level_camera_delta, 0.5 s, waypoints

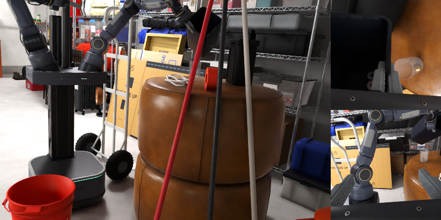R -504 -142 1577, 57 13 81, 82 3 -58, 110. L 170 -83 1884, 68 72 15, -65 69 -33, 3. Camera 1163, 2 23 97, 100 -8 0

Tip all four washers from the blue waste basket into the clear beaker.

R500500500500500500500 L488566599534499505497
